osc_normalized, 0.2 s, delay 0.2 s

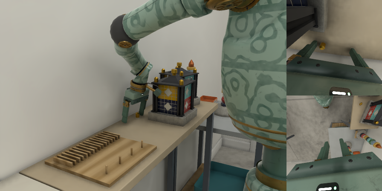R 361 -347 372, 1 0 -100, 78 62 1, 34. L 546 175 16, 19 8 -98, -40 92 0, 106. Base. Camera -383 701 379, 82 -51 -25, -53 -85 0

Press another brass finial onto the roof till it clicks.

[0.000, 0.000, 0.000, 0.000, 0.000, 0.000, 0.37, 0.000, -0.005, 0.002, 0.000, 0.000, 0.000, -0.32, 0.000, 0.000, 0.000]
